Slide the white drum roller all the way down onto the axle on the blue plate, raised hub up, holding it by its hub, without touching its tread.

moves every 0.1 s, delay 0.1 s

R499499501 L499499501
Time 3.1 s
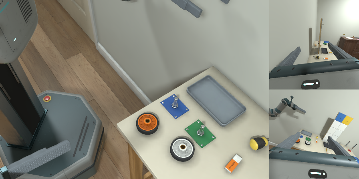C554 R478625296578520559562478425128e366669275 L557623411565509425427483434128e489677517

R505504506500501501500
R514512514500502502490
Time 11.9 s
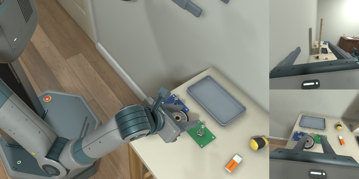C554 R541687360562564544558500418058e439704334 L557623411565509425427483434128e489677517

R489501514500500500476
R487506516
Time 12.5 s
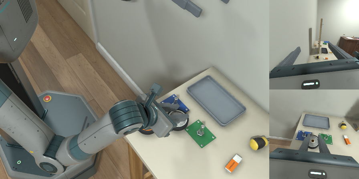C554 R537690365562564544557500418034e435707338 L557623411565509425427483434128e489677517

R499513500e491505500
R499511500
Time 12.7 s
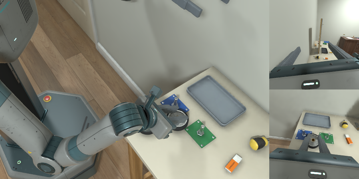C554 R537694366562564544558500418034e433708338 L557623411565509425427483434128e489677517

R499509500
hold
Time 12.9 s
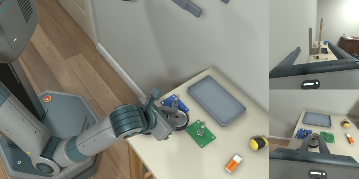C554 R537696366562564544558500418034e432709338 L557624411565509425427483434128e489677517

hold
R499502501500500500500
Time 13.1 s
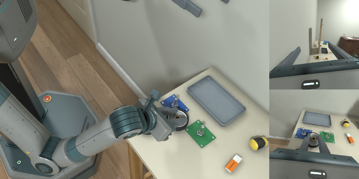C554 R537697366563564544558500418034e431710338 L557623411565509425427483434128e489677517

hold
hold
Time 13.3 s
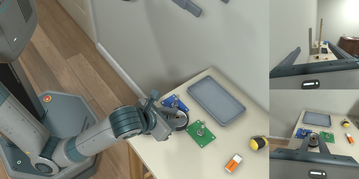C554 R537697366563564544558500418034e431710338 L557623411565509425427483434128e489677517

R499502501500500501466
hold
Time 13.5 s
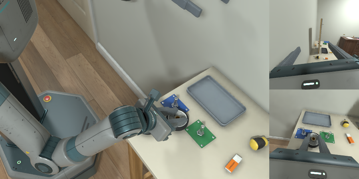C554 R537696366563564544557500418033e431710338 L557623411565509425427483434128e489677517

hold
R499501500
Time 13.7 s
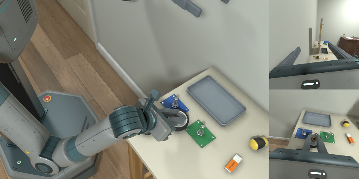C554 R537697366563564544557500418023e431710338 L557623411565509425427483434128e489677517

R499500500
R499492500
R499482500
R499467501
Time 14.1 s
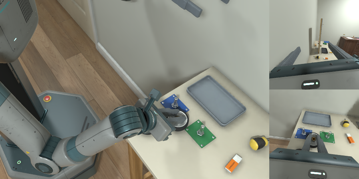C554 R537697366563564544558500418023e431710338 L557624411565509425427483434128e489677517

R499457504
R498456515
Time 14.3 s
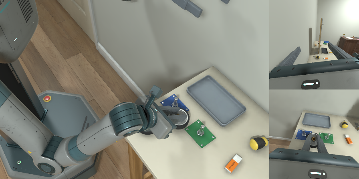C554 R537692366563564544557500418023e434708338 L557624411565509425427483434128e489677517

R497463527
R497478536
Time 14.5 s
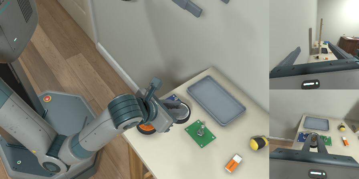C554 R537684367563564544557500418023e440705338 L557623411565509425427483434128e489677517

R497493537e508500518
R498506529
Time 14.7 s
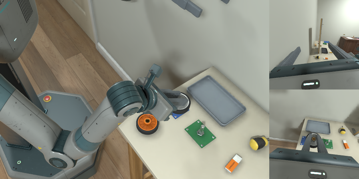C554 R537680372563564544557500418023e444703341 L557623411565509425427483434128e489677517

R498512517
R498510508
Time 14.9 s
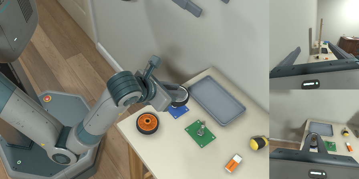C554 R536680379563565544557500418023e444704344 L557623411565509425427483434128e489677517

hold
hold
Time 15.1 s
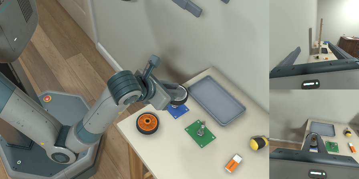C554 R536682381562564544557500418023e442705345 L557623411565509425427483434128e489677517

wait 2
R499500500
R499502501
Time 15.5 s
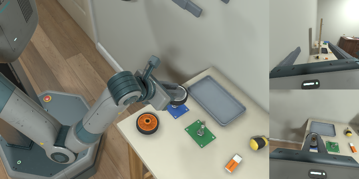C554 R536682382563564544558500418023e442706345 L557623411565509425427483434128e489677517

R499504501
R499505501
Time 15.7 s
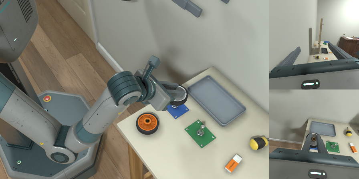C554 R536683382562564544558500418023e442706345 L557623411565509425427483434128e489677517

R499505500
R499506500
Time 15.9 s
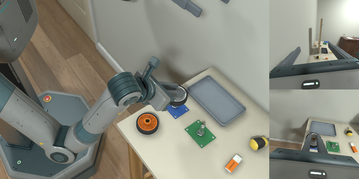C554 R536684382563564544558500418023e441706346 L557623411565509425427483434128e489677517

R499508500
R499511500
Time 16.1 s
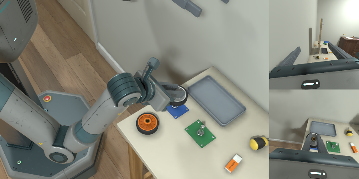C554 R536684382563564544558500418023e440707346 L557623411565509425427483434128e489677517

R500500500500500500500
R500499500500500501500
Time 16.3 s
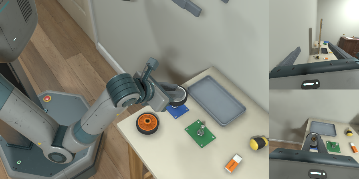C554 R536684382564563544558500418023e440707346 L557623411565509425427483434128e489677517

hold
hold
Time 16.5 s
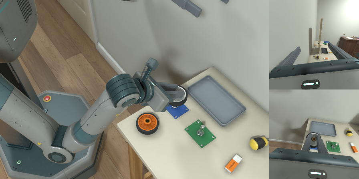C554 R536684382563563545557500418023e440707346 L557624411565509425427483434128e489677517

hold
hold
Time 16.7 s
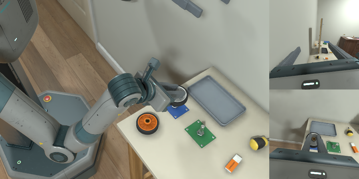C554 R536684382563564544558500418023e440707346 L557624411565509425427482434128e489677517

R499499499
R500500499499500500500
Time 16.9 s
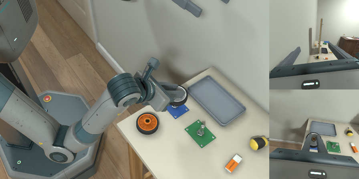C554 R536684382563564544558500418023e440707346 L557623411565509425427483434128e489677517

R499502500
R499503500
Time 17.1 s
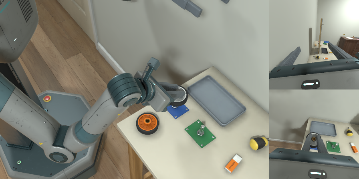C554 R536684382563564544558500418023e440707346 L557623411565509425427483434128e489677517

R499504500
hold
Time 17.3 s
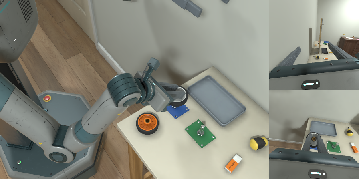C554 R536685382563564544558500418023e440707346 L557623411565509425427483434128e489677517

hold
R499501499
R499502499
hold
R499502499500500501500
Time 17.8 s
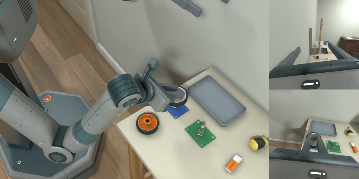C554 R536685382563564544558499418023e440707346 L557623411565509425427483434128e489677517

hold
hold
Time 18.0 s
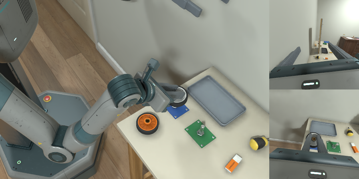C554 R536685382563564544558500418023e440707346 L557623411565509425427483434128e489677517

hold
R498502499
R497502500
R498502500
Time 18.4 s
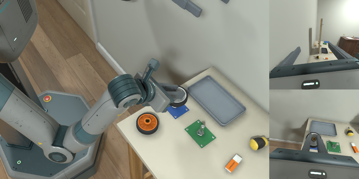C554 R536685382563564544558500418023e440707346 L557624411565509425427483434128e489677517

R499502501
hold
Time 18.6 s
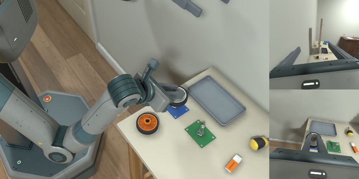C554 R536685382563564544558500418023e439707346 L557624411565509425427483434128e489677517

R499502500
hold
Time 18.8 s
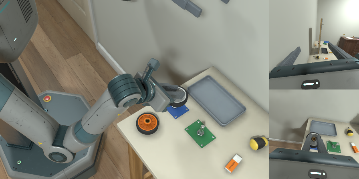C554 R536686382563564544558500418023e440707346 L557623411565509425427483434128e489677517

R499501500
R499501500
R499502500
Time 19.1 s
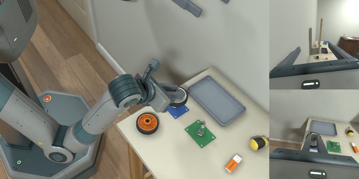C554 R536686382563564544558500418023e440707346 L557624411565509425427483434128e489677517

hold
R499501500
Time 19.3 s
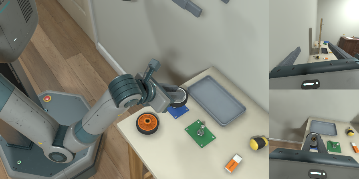C554 R537686382563564544558500418023e439707346 L557623411565509425427483434128e489677517

R499501499500500499500
R499502500
